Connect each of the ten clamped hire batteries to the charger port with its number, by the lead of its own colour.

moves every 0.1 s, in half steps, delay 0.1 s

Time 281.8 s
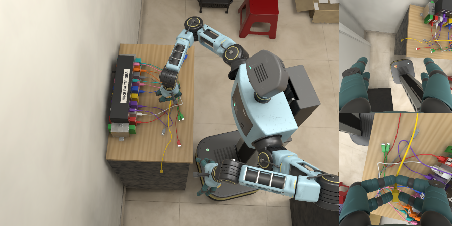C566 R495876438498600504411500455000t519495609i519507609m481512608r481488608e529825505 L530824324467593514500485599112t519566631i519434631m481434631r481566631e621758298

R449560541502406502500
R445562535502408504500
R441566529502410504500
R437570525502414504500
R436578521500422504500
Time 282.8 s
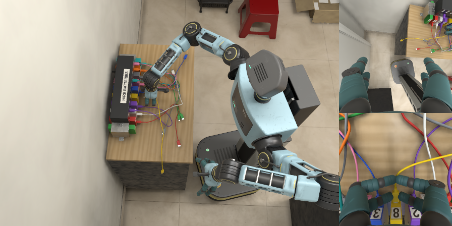C566 R469906449493600500495500400000t519495609i519507609m481512608r481488608e526833499 L530824324467593514500485599112t519566631i519434631m481434631r481566631e621758298

R482516500
hold
hold
hold
hold
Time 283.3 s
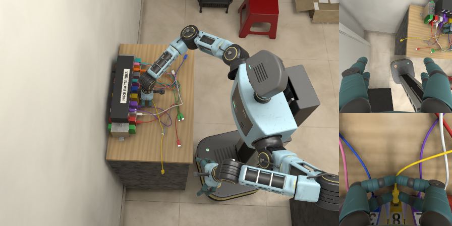C566 R466909449492600500495500400000t519495609i519507608m481512608r481488608e525833497 L530824324467593514500485599112t519566631i519434631m481434631r481566631e621758298

hold
R500498500
R500498498
hold
hold
hold
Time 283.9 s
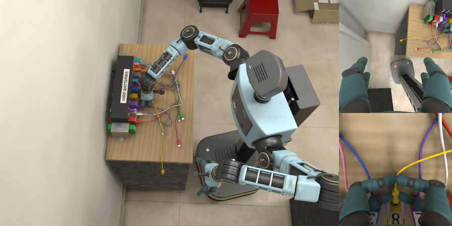C566 R465909449492600500495500400000t519495609i519507608m481512608r481488608e525833497 L530824324467593514500485599112t519566631i519434631m481434631r481566631e621758298

R500498500t500506495i500490493m500491494r500509494
R496498500t500507495i500489492m500490493r500510493
R494498502t500507494m500490492
R492498502r500511492
R492498502
R492498500m500490493
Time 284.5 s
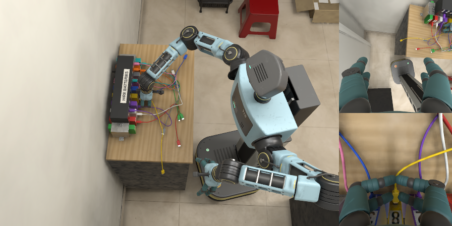C566 R464909449492600500495500400000t519495609i519507608m481512608r481488608e524834496 L530824324467593514500485599112t519566631i519434631m481434631r481566631e621758298

R494498500
R494498500
hold
hold
hold
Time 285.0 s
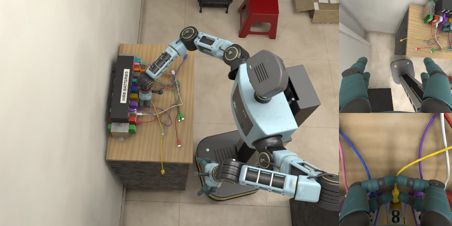C566 R463909449492600501495500400000t519495609i519507608m481512608r481488608e524834496 L530824324467593514500485599112t519566631i519434631m481434631r481566631e621758298

R494500500t500511491i500484486m500485488r500516487
R490500500t500513488i500481481m500481483r500519483
R488500500
R488500502t500513488i500481481r500519483
R488500502r500519482
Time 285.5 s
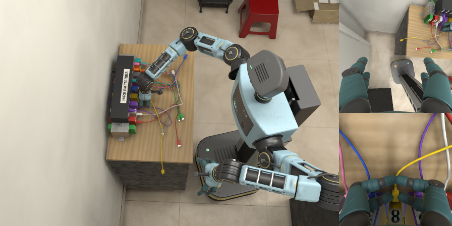C566 R463909449492600501495500400000t519496608i519506608m481511608r481489608e524834495 L530824324467593514500485599112t519566631i519434631m481434631r481566631e621758298

hold
hold
hold
R488500502t500514487i500480480m500481481r500520481
R484502502500500498500i500480479m500480481
R480502502t500514486r500520480
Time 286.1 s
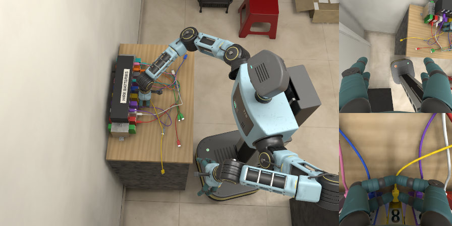C566 R462909449492600500495500400000t519496608i519506608m481511608r481489608e523834495 L530824324467593514500485599112t519566631i519434631m481434631r481566631e621758298

R482502502
Rm500480481
R484502500
hold
hold
R490502500t500514487r500520481
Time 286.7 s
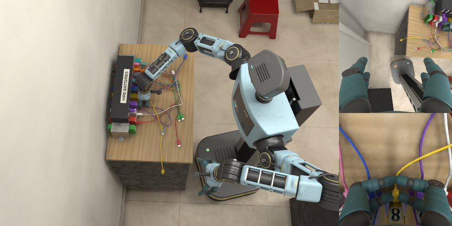C566 R461909449492600501495500400000t519496608i519506608m481511607r481489607e523834494 L531824324466593514500485599112t519566631i519434631m481434631r481566631e621758298

R494500500t500509491i500485486m500484487r500516487
R498500500t500499497i500497495m500494496r500506496
R502498500t500491500i500507500m500502501r500498501
Rt500490501i500509501m500503501r500497501
Rt500491502i500509502m500503501r500498501
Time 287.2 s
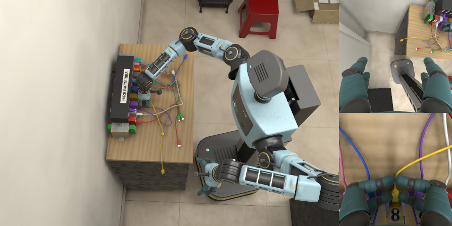C566 R462909449492600501495500400006t519488608i519511608m481513608r481486608e523834495 L530824324467593514500485599112t519566631i519434631m481434631r481566631e621758298

R502496500t500497501i500506502m500502501r500498501
R506490500i500502501r500499501
R510476500i500499500
R512458500500498500500r500501500
R516432498500490500500i500499500
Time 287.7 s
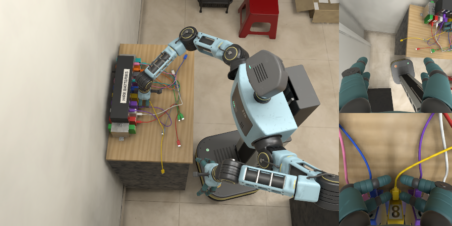C566 R462906449493600500495500400013t519485609i519515609m481515609r481485609e524833496 L530824324467593514500485599112t519566631i519434631m481434631r481566631e621758298

R520408496500480500500
R528396483500468498500
R533398465500458496500
R533424435500450496500
R532454409500444496500
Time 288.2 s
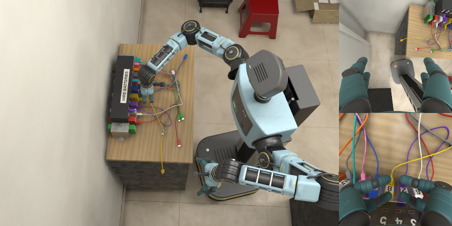C566 R468886444493600499519500402013t519485609i519515609m481515609r481486609e524827499 L530824324467593514500485599112t519566631i519434631m481434631r481566631e621758298

R528480393500442496500e457508447
R528494387502438496500e453510437
R526500387502436498500
R526502387500434498500
R526502389500434498500
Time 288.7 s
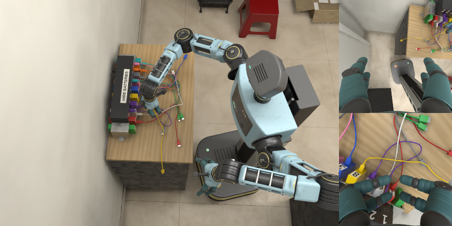C566 R473884420497600498561500421013t519485609i519515609m481515609r481486609e515829486 L530824324467593514500485599112t519566631i519434631m481434631r481566631e621758298

R526502389500434498500
R526502389502436498500
R526502389502436498500
R526506389502436500500
R528510387500438500500
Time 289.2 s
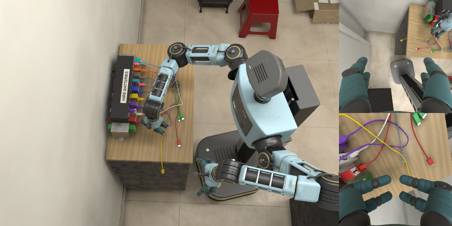C566 R478885395500600499591500459013t519485609i519515609m481515609r481486609e508831467 L530824324467593514500485599112t519566631i519434631m481434631r481566631e621758298

R528524389500442500500
R526538392500446500500
R524552400500452500500
R522560410500458502500
R517554430500470502500
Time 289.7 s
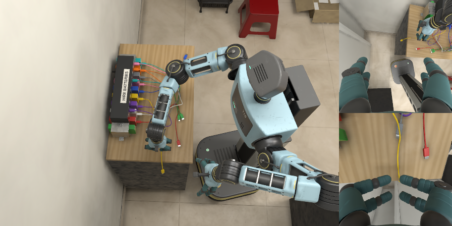C566 R483894372501600500600499498013t519485609i519515609m481515609r481486609e507834444 L530824324467593514500485599112t519566631i519434631m481434631r481566631e621758298

R515542450500482502500
R509524474
R504512490
hold
R502500502498500500500
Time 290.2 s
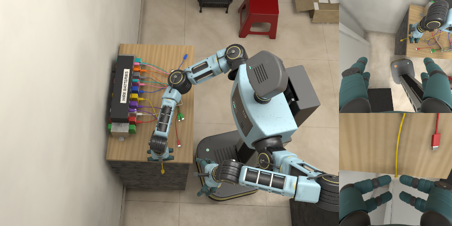C566 R485900365500600501600500506013t519485609i519515609m481515609r481486609e510836437 L530824324467593514500485599112t519566631i519434631m481434631r481566631e621758298

hold
hold
R502510512
R502524524e498504518
R501546538
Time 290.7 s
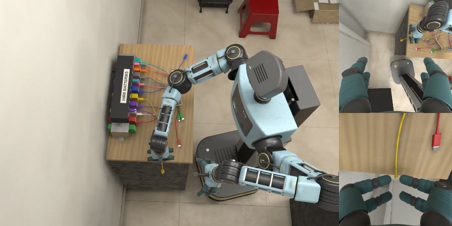C566 R485901367500600500600500506013t519485609i519515609m481515609r481486609e510836439 L530824324467593514500485599112t519566631i519434631m481434631r481566631e621758298

R501560544498502502500
R501566536
R502560524
R502546510
R502532504
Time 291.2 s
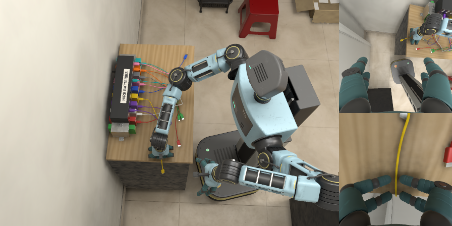C566 R485914373500600500600500505013t519485609i519515609m481515609r481486609e511841443 L530824324467593514500485599112t519566631i519434631m481434631r481566631e621758298

R502518502
Rt500505500i500496500m500495500r500505500
Rt500504501i500496501
Rt500504501i500496501
Rt500504501i500496501m500496501r500504501
